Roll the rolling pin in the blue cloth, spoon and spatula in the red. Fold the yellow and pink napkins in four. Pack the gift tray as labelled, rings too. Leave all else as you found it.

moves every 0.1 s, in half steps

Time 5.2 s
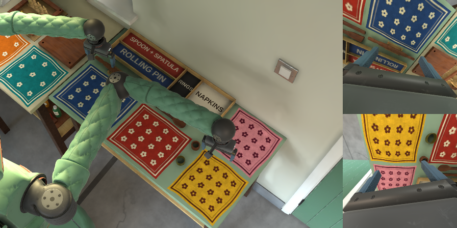C562 R550913420500600500409500542110e447888484 L425904527500600500409500542110e301865542

R498496500 L496498498
hold
R498492498 L498498500
R496488498e498502502 Le508506502
R496486498e496496502
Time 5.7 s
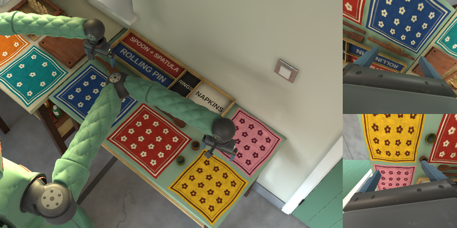C562 R550912420500600500409500542110e448887484 L425904527500600500409500542110e301865542

R498484498e496494502 Le506502502
R498480500e498496502 Le506500502
R498474500e498488502 Le506496502
R496476498e498488502 Le506500504
R498472498e498484502 Le506496504
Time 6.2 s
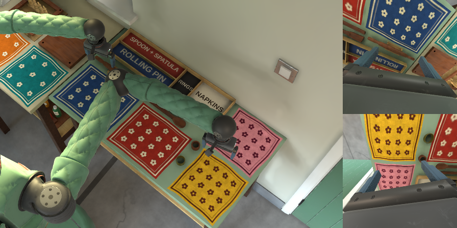C562 R550907420500600500409500542110e447882484 L425904527500600500409500542110e301863542

R498470498e498482502 Le506494502
R498466500e496480502 Le506496502
R498462500e496476502 Le506494504
R496460498e496472502 Le506492504
R496460498e498470502 Le506490504
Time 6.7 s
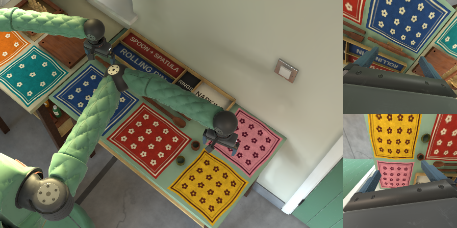C562 R550898420500600500409500542110e447873484 L425904527500600500409500542110e300859543

R498458500e498470502 Le506490504
R498454500e498468502 Le506488502
R496454498e498470502 Le506492502
R496452498e498468502 Le506492502
R498452498e498466502 Le506490502
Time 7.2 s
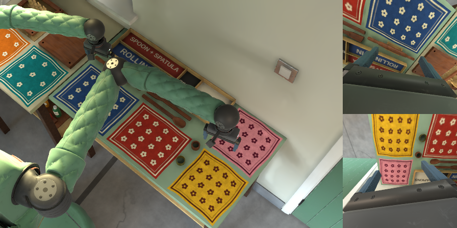C562 R550886420500600500409500542110e447862484 L425904527500600500409500542110e300853544

R498450498e498464502 Le506490502
R498450498e498464502 L498498498e506488502
R496452498e498466502 Le506488502
R496450500e496464502 Le506486502
R498452500e496464502 Le506486502
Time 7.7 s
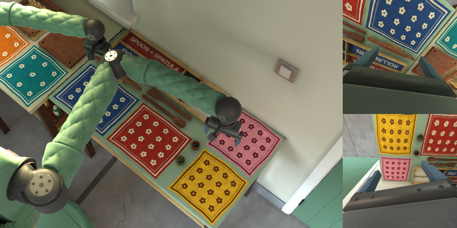C562 R550874420500600500409500542110e448850484 L425905527500600500409500542110e300847544

R498452498e498464502 Le506488500
R498450498e498464502 Le506488500
R496452498e496464502 Le508486500
R496454498e496466502 Le508488500
R496456500e498470502 Le508492500
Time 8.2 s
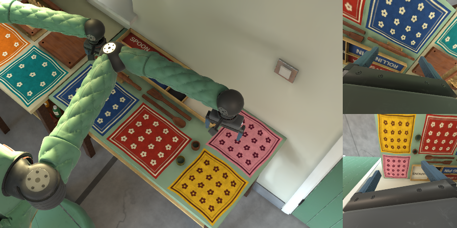C562 R550862420500600500409500542110e448838484 L425905527500600500409500542110e300842545

R498458500e498472502 Le508490498
R498460498e496468502 Le506486498
R496460498e496470502 Le508488498
R496462498e496476502 L496496498e506490498
R498464498e498478502 Le508490498
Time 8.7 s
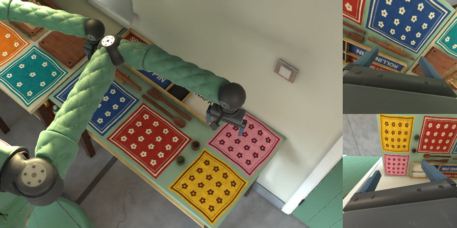C562 R550852420500600500409500542110e447827484 L425904527500600500409500542110e300836545

R498466498e496478502 Le508490496
R496470500e496480502
R496474500e496486502 Le508498498
R496476498e498492502 L498496500e508498498
R498476498e498490502 Le508496498
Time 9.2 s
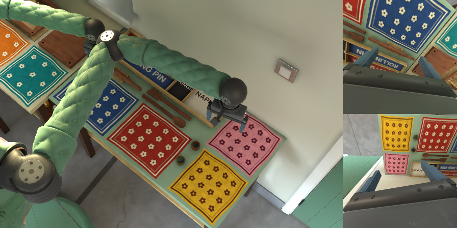C562 R550845420500600500409500542110e448820484 L425904527500600500409500542110e301833544

R498482498e496494502 Le506500498
R496486498e496498502 Le506504498
R496488500
R496492500
hold
R498494498
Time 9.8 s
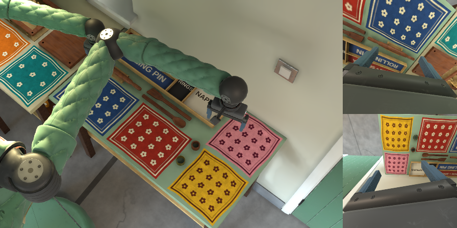C562 R550843420500600500409500542110e447818484 L425904527500600500409500542110e301832544

hold
hold
L496496498
R494486492500500498500e492490504
R491470481498500496500e490460501
R495452476492498492500e486462503
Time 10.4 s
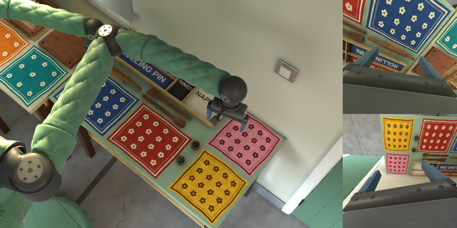C562 R550840417502600499409502542110e447813484 L425904527500600500409500542110e301831544

R505438476481496487500e486494505
R513428483471496486500
R517430489467498486500
R514432493467498484500
R510434497467496484500
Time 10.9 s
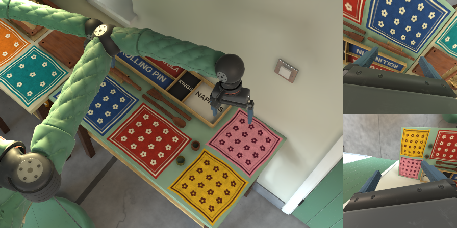C562 R554822414516595472410526535110e444814485 L425904527500600500409500542110e301831544

R504434498465496486500
R500436500465498488500e494568504
R498440506465498488500e496574502
R497448510465498488500
R493450514465498488500
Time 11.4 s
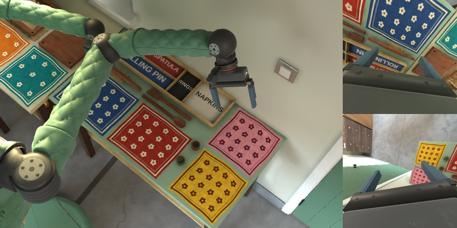C562 R554806416527578443413546521110e442828487 L425904527500600500409500542110e301832544

R491452516465498488500
R487460517464498490500
R485464521464500492500
R485470525464500492500
R484474527462500492500
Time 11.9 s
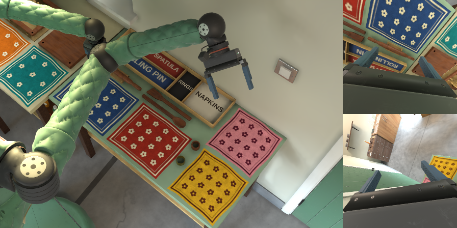C562 R551797423534552422418557502110e437844486 L425904527500600500409500542110e301832544

R484482527462500492500
R484488529464500492500
R482494529464500494500
R482498529462500494500e498598468
R482506529462500494500e500600462
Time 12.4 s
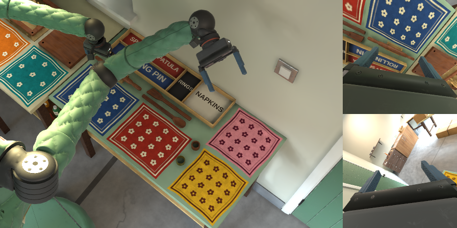C562 R547795431537520409422559481110e434866482 L425904527500600500409500542110e301831544

R484514529464502496500e496594462
R484520529462502498500e494590462
R487524525462502498500
R489528523462502498500
R491530518464504498500
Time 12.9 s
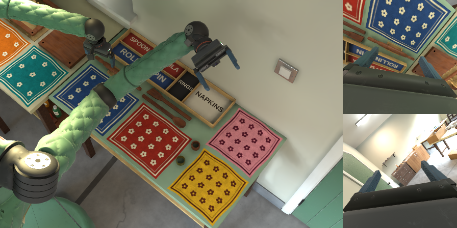C562 R544802439535486408423551463110e432890471 L425904527500600500409500542110e301831544

R493530510464504496500
R496526500462504496500
R500520494462506496500
R501514490464506496500
R501510488466506496500
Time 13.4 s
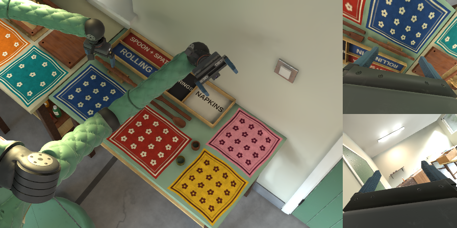C562 R544809439530454416422539450110e434911455 L425904527500600500409500542110e301831544

R499506490464506496500
R498502492462506494500
R498500494464506494500
R496500496464506494500e524548425
R494496500464506494500
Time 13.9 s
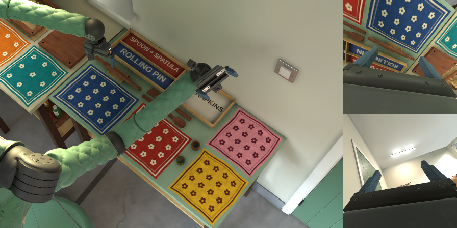C562 R544811438523427436421525444110e440926435 L425904527500600500409500542110e301831544

R492496502462506494500
R490496505464506492500
R488498507464506492500
R487496511464506492500
R485498515462506492500
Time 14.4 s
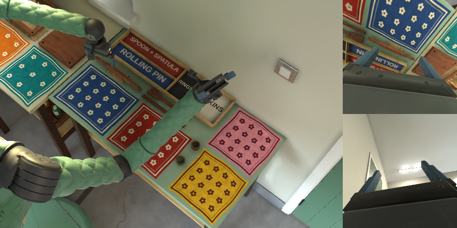C562 R542811440515408463419510442110e448937411 L425904527500600500409500542110e301831544

R483500517462506492500
R483504521464506492500
R481504525464506492500
R478508527464506492500
R476512527464504490500e529504415
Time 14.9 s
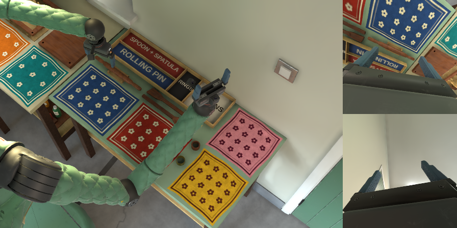C562 R538813447506400495416497446110e455942386 L425904527500600500409500542110e301831544

R481510523470504492500
hold
hold
hold
hold
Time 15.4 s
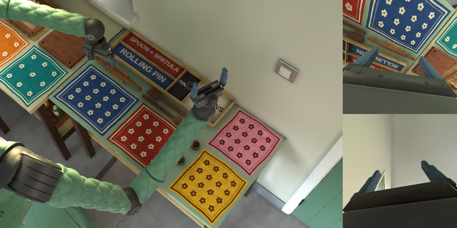C562 R536815449504400505415494447110e458942377 L425904527500600500409500542110e301832544

hold
R494492496
R492490496
hold
hold
hold
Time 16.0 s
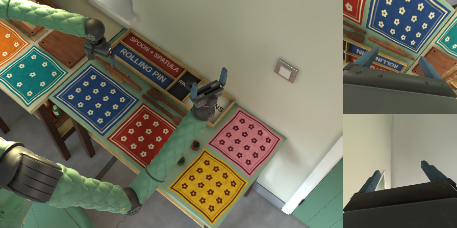C562 R536814449504400505415494447110e458942377 L425904527500600500409500542110e301831544

R487508513484502495495
R478518527470504492490
R474526531464504490500
R470530532462504490488
R468534534464506490500
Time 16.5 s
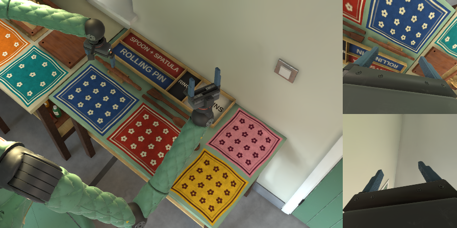C562 R531820455498404529413487452095e464940358 L425904527500600500409500542110e301831544

R468538536464506490495
R468542536463504488500
R468548532465504488495 L498498500500502500497
R466554530465504488500 L498498500500506500500
R466558528465504488495 L498498500500512500495
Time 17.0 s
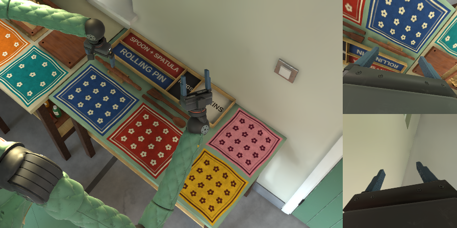C562 R523833465491419558409482462085e471933334 L425904527500600500410500544107e301832544

R462564528463502488500 L498500500500516500500
R463570526464502490495 L500502502500518500497
R461578526464504490500e528454435 L500506502500520498500
R459582522464504490495e527454441 L500506502500520498497
R457586520464502490500e533446444 L500508504500522500500
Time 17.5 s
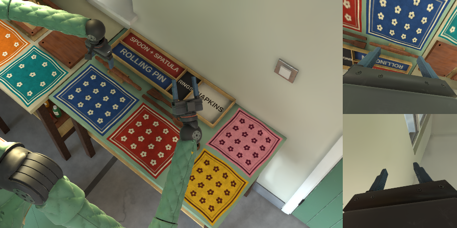C562 R513854472487444582406480471070e479920313 L426906528500600500419500559099e301833544

R455590520464502492495e537440450 L502508506500522500500
R455586518464500490500e544432456 L504510506500522500500
R455584516463500488494e554422465 L504512506502524500495
R455580514463498488500 L504514506502526500500
R453576511465498488495 L504514506500526500497
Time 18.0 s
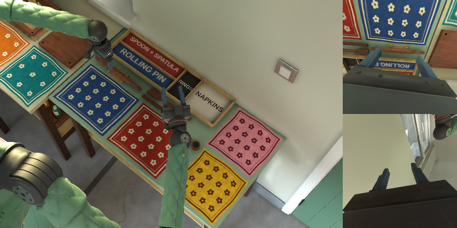C562 R502879477483476596404481478059e490901300 L427910530500600500434500576094e303834544

R456574508465496488500 L504516506500526500500
R458568506465496488496 L504516506500526500500
R458564504465494486500 L504518508500528498500
R460558500467492486494 L504518508500526498495e516508497
R466546496471494488500 L502514506500522500500
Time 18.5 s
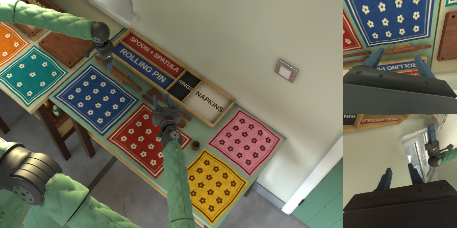C562 R491898479478509597403486480044e508872301 L429915532500600500456500590086e304836544

R472536494475494489500 L504508506500520500500
R476528493478494491496 L502510504500516500497
R482520491484496493500 L500506504502512500500
R488510491490496495500 L500502502502508500500
R490504493494498498500 L500500500500506498500
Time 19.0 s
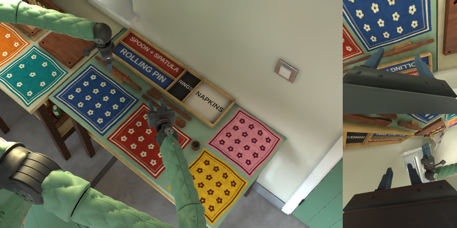C562 R486906478476528593403489478040e518852308 L430918534500600500469500595083e306837543

R492502494496498498500
R494502492496498498500 L498500500500504500500
R494502494494498498500
R492502496494498498500 L498500500500504500500
R492502494496498498500 L498500500
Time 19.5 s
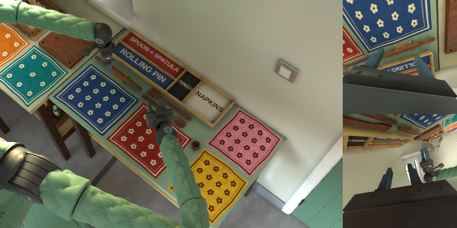C562 R484908478475532591403490477040e521845311 L430919534500600500472500596083e306837543

R492504492496498498500 L498500500500504500500
R494504492496500498500 L498500500500504500500
R494504494496500498500 L498500500500504500500
R492504494496498498500 L498500500
R492502496496498498500 L500500500500504500500
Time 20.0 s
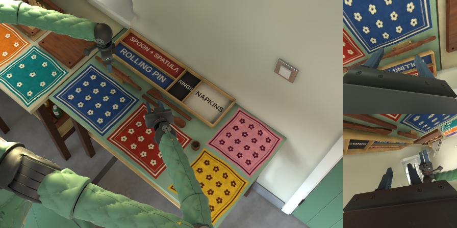C562 R483909477474536590403491476040e523841314 L430920534500600500475500597083e306838543

R492504494496498498500
R494506494496498496494 L498500500500504498497
R494504494496498498500 L498500502500504498500
R494502496496498498500 L498500502500504500500
R492504496
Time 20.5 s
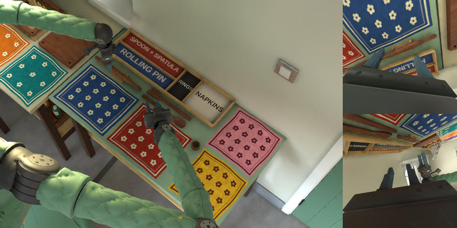C562 R482911477474540588404492475034e525836317 L431921535500600500479500598080e307838543

R494504496496500498500 L498500498500504500500
R494504494496498498500 L498500500
R496500496496498498500 L498498500500504500500
R492502496496498498500 L498498500
R492504498496500498500 L498500500500504500500
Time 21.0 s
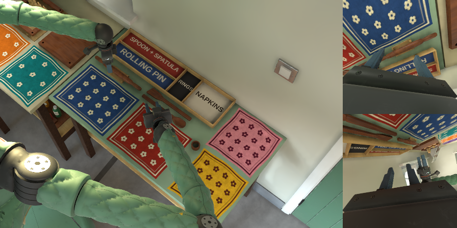C562 R481912476473543586404493473034e525833319 L431921535500600500482500598080e307839543

R492504498496500498500 L498500500
R492504496496498498500 L500500500500504500500
R492502496496498498500
R492502498496498498500 L498500500502504498500
R492502498496498498500
